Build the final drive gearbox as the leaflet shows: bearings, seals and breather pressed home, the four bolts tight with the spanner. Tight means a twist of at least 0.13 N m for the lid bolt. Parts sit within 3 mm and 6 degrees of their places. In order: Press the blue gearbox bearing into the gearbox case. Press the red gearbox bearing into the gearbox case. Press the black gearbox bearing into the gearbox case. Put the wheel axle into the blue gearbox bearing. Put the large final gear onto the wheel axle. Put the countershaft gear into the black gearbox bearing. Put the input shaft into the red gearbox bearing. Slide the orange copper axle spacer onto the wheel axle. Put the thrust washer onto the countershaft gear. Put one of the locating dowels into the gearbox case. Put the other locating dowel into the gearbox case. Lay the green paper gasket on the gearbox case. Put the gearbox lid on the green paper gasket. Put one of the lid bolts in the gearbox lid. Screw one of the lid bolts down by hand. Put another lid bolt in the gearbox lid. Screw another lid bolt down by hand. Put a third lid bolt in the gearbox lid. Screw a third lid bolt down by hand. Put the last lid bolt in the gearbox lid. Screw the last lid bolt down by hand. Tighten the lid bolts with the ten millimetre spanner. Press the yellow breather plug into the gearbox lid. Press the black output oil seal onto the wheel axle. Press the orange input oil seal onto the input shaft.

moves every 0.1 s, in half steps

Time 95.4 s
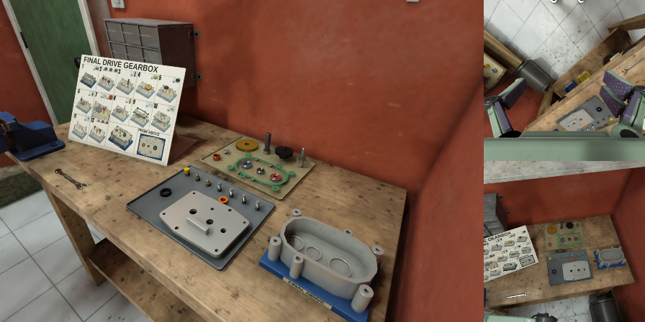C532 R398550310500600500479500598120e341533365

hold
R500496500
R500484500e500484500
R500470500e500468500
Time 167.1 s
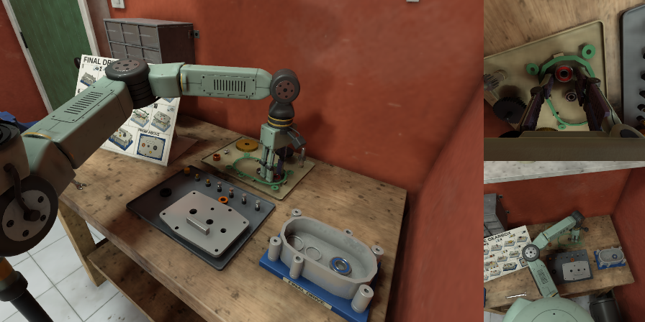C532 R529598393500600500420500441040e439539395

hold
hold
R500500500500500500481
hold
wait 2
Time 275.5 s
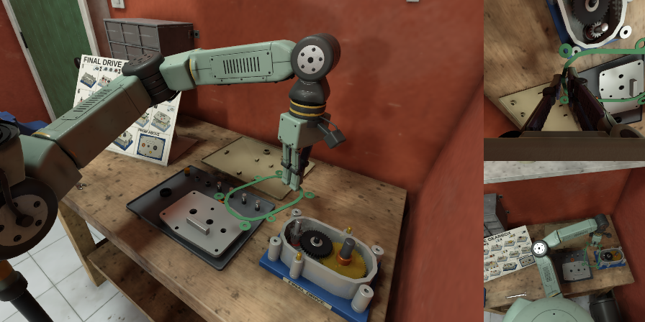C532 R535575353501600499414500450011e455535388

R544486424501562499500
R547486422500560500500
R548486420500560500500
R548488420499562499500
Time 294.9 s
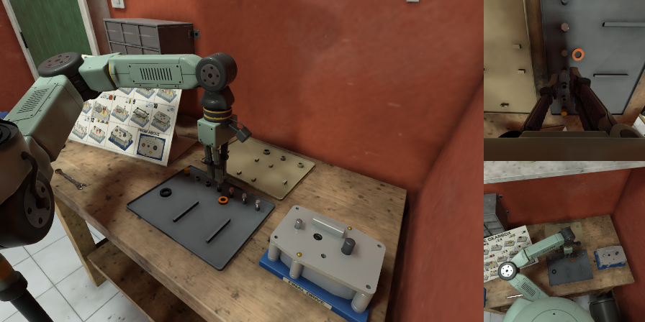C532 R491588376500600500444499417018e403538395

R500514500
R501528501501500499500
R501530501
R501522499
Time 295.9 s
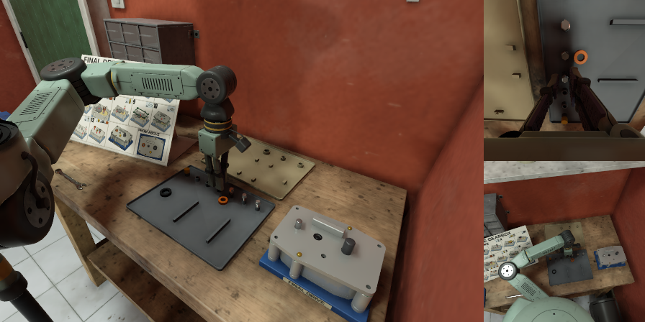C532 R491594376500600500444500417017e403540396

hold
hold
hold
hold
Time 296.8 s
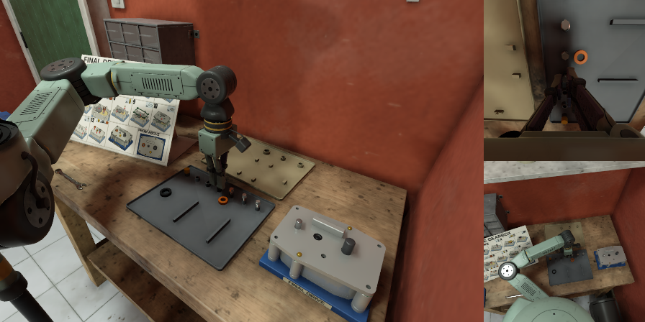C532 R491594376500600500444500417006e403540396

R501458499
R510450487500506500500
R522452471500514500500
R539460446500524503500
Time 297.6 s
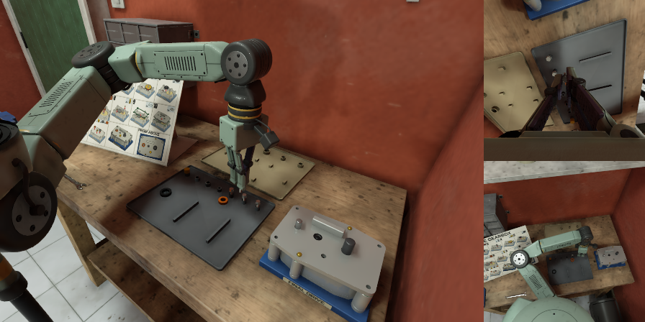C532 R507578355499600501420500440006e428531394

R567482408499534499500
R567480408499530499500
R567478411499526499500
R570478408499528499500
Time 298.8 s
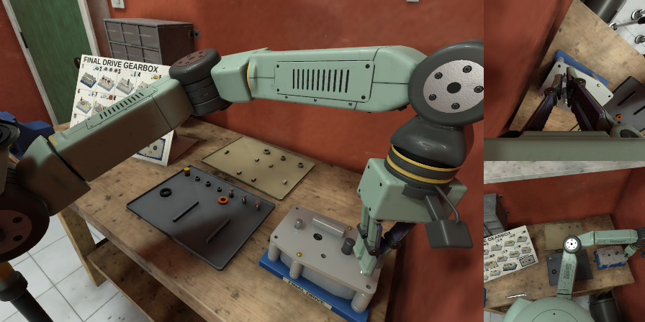C532 R553572302499600500400499507006e487528360

R513524490500506497500
R504516499
hold
hold
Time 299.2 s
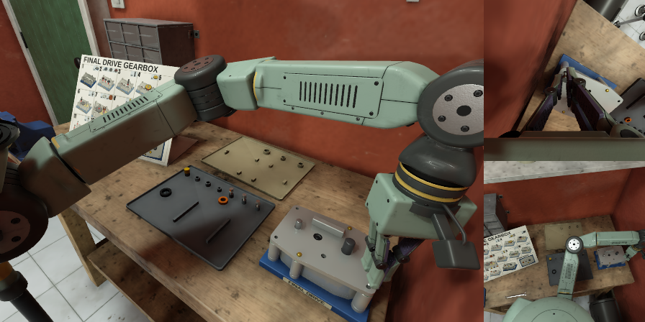C532 R555575301500600500400500510006e488530360

hold
R500500500
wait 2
R500504500
R500506500499500501500
hold
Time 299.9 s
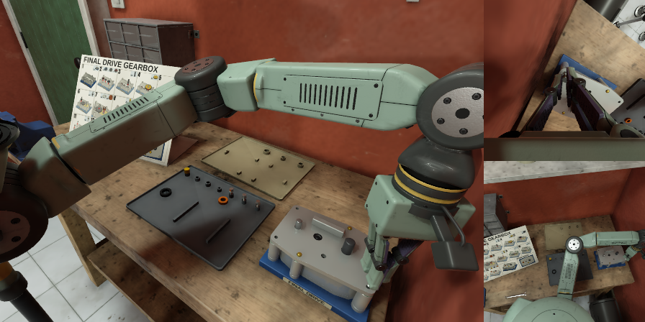C532 R555576301500600500400500510006e488530360

R500502500
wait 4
R500502500
R500506500
R500510500
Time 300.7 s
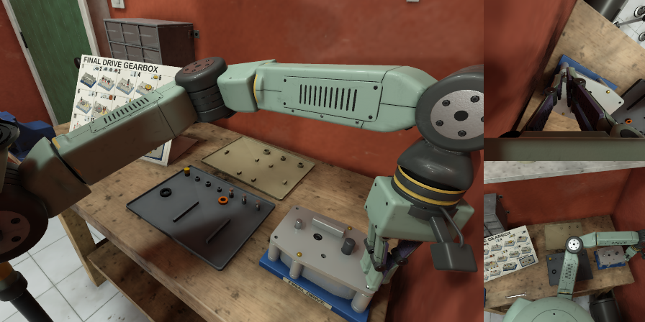C532 R555576301500600500400500510006e488531360

R500510500
R500510500
R500508500
R500508500
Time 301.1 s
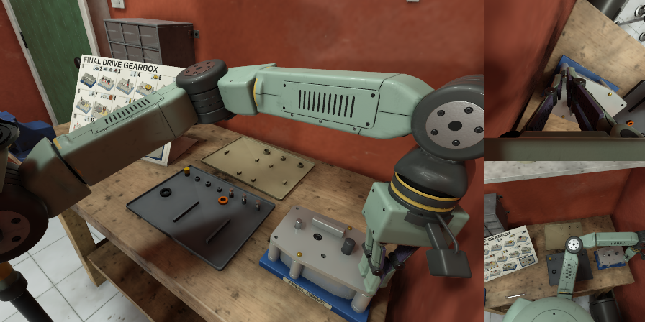C532 R555579301500600500400500510006e488532360

R500508500
R500510500
R500510500
R500508500
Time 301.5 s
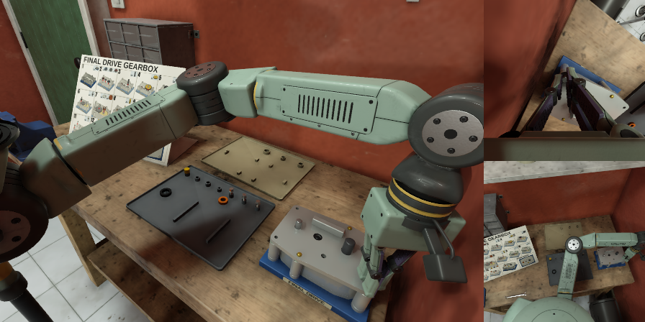C532 R555581301500600500400500510006e489533361

R500504500
R500500500
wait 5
R500500500500500500514
R500500500500502500511
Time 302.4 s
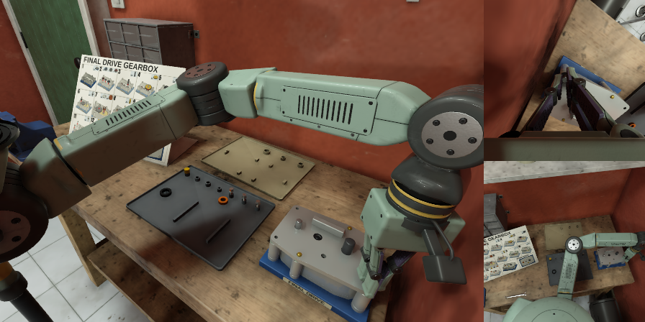C532 R555581301500600500400500510006e489533361

hold
hold
hold
hold
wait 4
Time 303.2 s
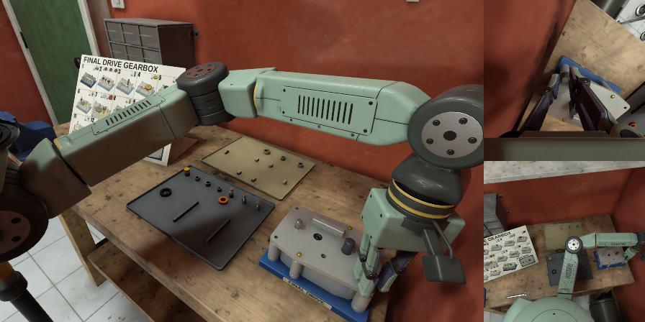C532 R555581301500600500401500511017e489533361

R499500501499500496500
R497500500495498491500
R497500500
R499500501497500497500
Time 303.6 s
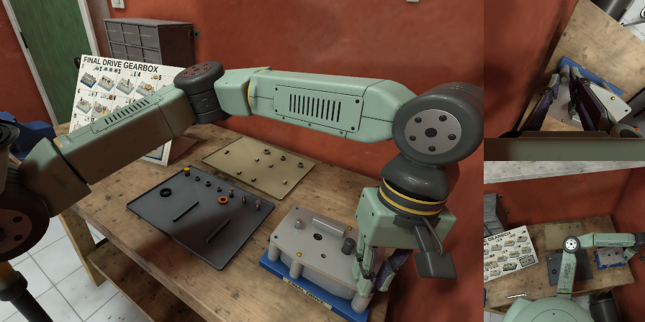C532 R554581301504600497401504510017e487533363

hold
hold
R500498500500500500483
hold
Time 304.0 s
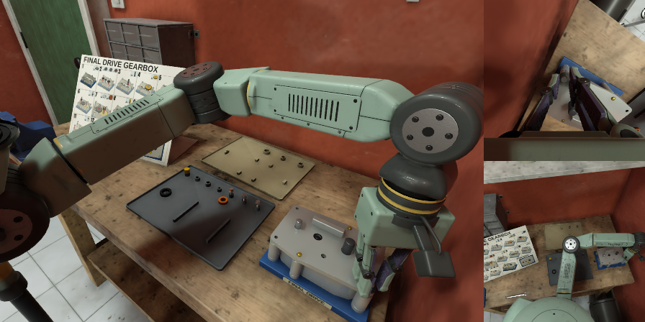C532 R554581301504600497401505510015e486533364

R500500500
hold
hold
hold
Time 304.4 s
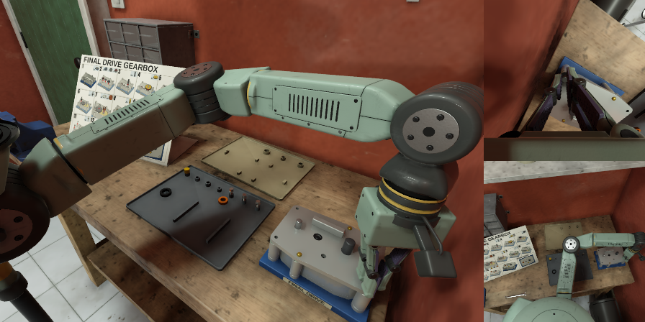C532 R555581301505600497401505510007e486533364

hold
hold
R497500500501508501500
R497500500503542500500
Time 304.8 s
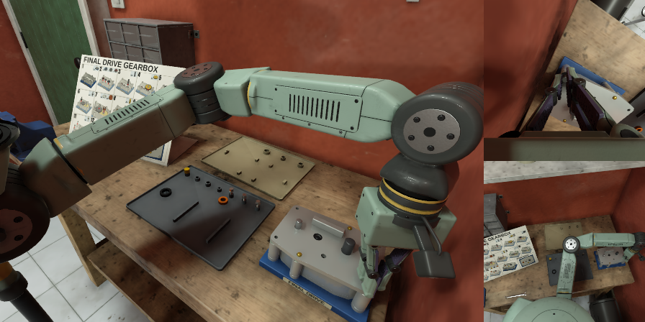C532 R555581301504600497401505516006e487534363

R497500500504578499500
R497500500504596499500
R499500501506598497500
R499500501504596496500
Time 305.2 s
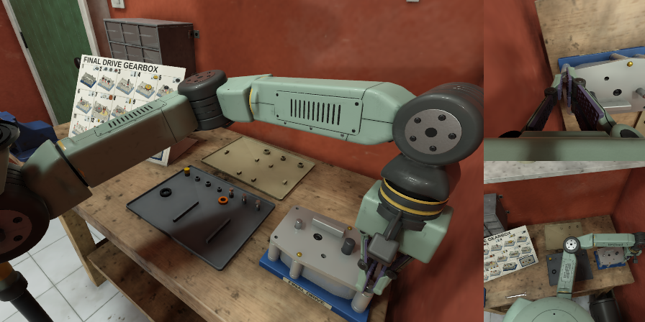C532 R555581301504600497435505576006e488537363

R499500501504600496500
R499500501506600497500
R499500501506596497500
R500500503504596496500
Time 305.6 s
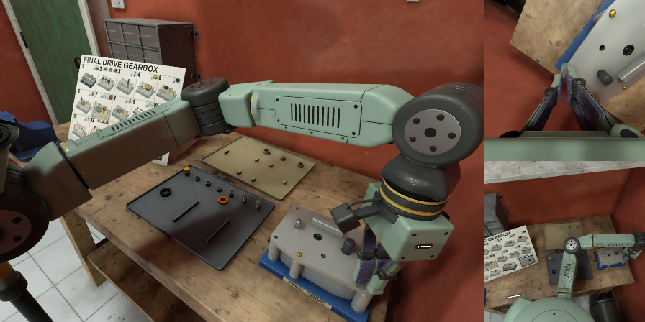C532 R554581301504600497504503600006e489540363

R500500503504590496500
R500500503503556497500
hold
hold
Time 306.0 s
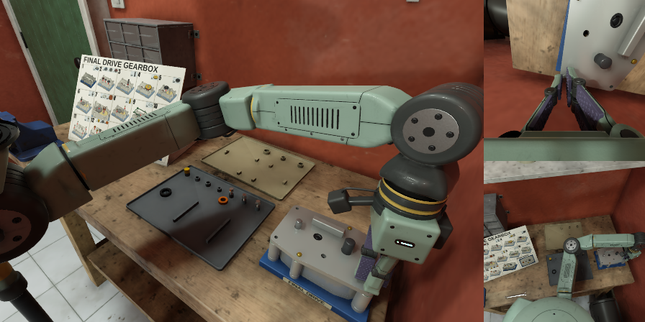C532 R554581301504600497538502593006e489542364

R501500501501500499500
hold
R501500501501498499514
R500500503500498500511
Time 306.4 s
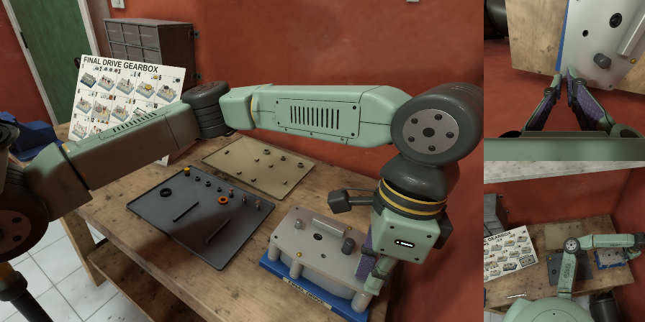C532 R554581301504600497538501593011e489542364

hold
R500500500
R501500499500492500500
R500500500499454501500
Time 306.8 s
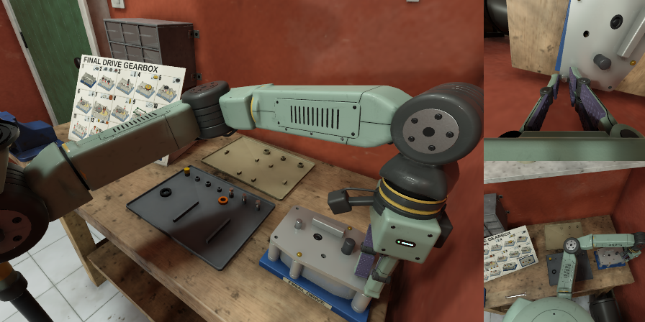C532 R555581301504600497531502595017e489542364

R500500500497412503500
R500500500496394504500
R500500500496388504500
R500500500496390504500
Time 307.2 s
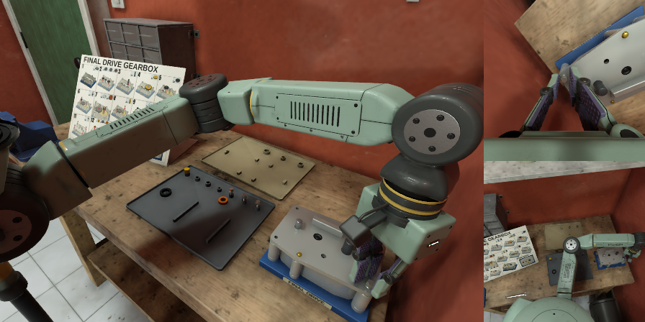C532 R554581301504600497453504588017e488539364

R500500500496390504500
R500500500496390504500
R500500500496392504500
R500500500496390504500
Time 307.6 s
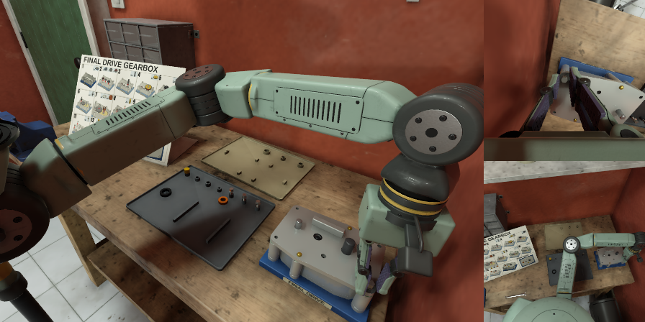C532 R554581301503600497403504525017e487534363

R500500500496398504500
R500500500497434503500
R500500500499476501483
hold
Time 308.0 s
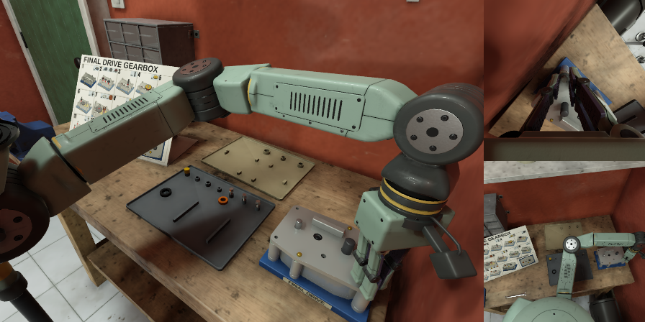C532 R555581301503600497401502485013e486532363

hold
hold
hold
hold
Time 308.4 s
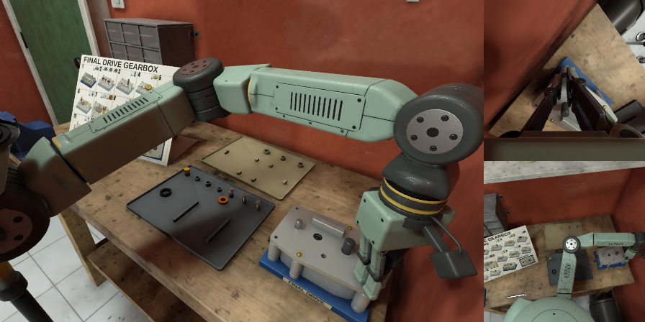C532 R555581301503600497401503485007e486532363

R497500500500510500500
R497500500503548497500
R497500500504588496500
R497500500506606497500
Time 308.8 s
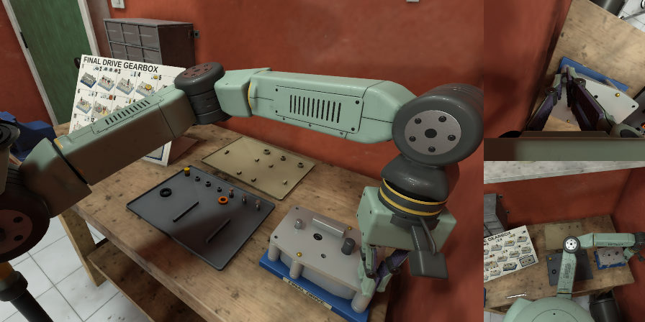C532 R555581301504600497405505530006e487534363

R497500500506612497500
R497500500504612496500
R499500501504612496500
R499500501504612496500
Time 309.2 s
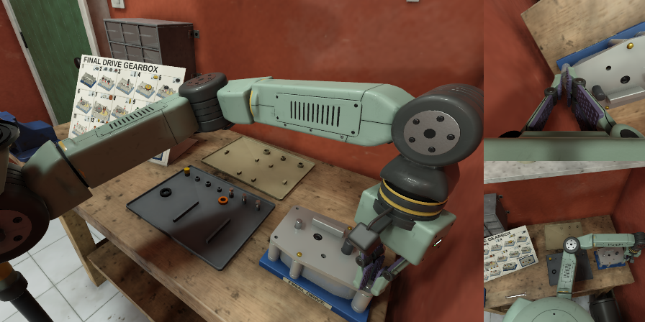C532 R555581301504600497458505591006e488538364

R499500501506610497500
R499500501506614494500
R500500503506604494500
R500500503503564497500
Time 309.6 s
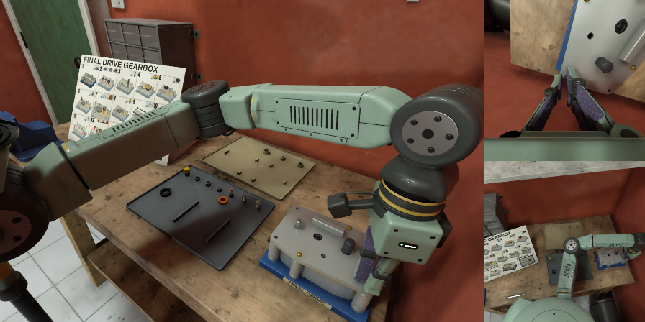C532 R554581301504600497534501594006e489541364

R500500503501520499500
hold
hold
R501500501500500500515
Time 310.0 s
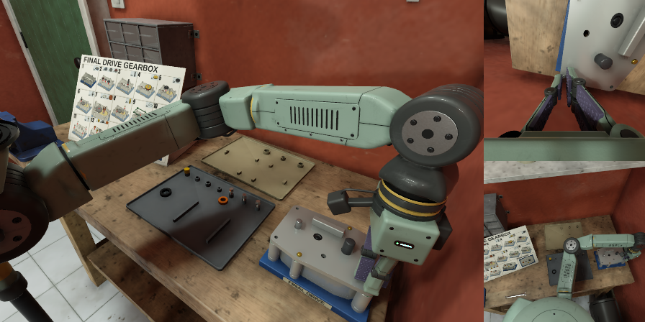C532 R554581301504600497538501593007e489542364

R501500501500500500511
hold
hold
R500498500500474500500
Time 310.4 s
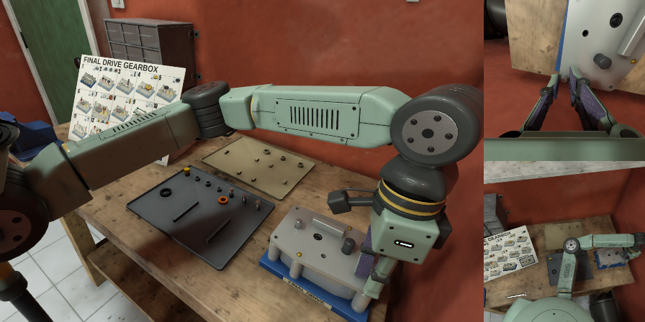C532 R555581301504600497535501594017e489542364

R500498500499430501500
R500500500496400504500
R500500500494392503500
R500500500496392504500
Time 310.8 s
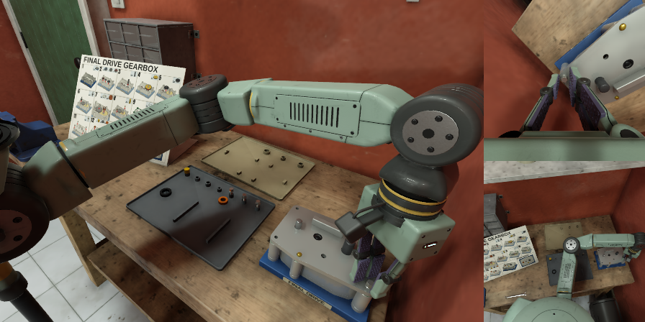C532 R554581301504600497463504593017e488539364

R500500500496388504500
R500500500496390504500
R499500501496390504500
R500500500494388503500
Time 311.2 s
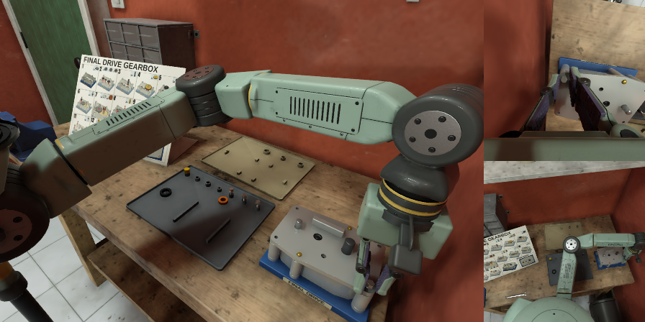C532 R554581301504600497406504534017e487535363

R500500500494390503500e496490501
R500500500497416503500
R500500500499460501500
R500500500500490500483
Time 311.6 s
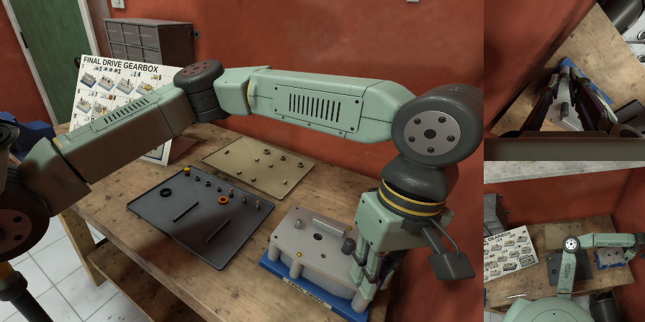C532 R554581301504600497401503486017e486533363

hold
hold
hold
hold
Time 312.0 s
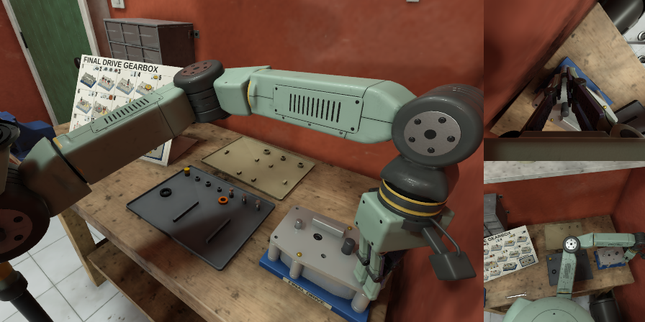C532 R555581301504600497401504486007e486533363

hold
hold
hold
R497498500500526500500
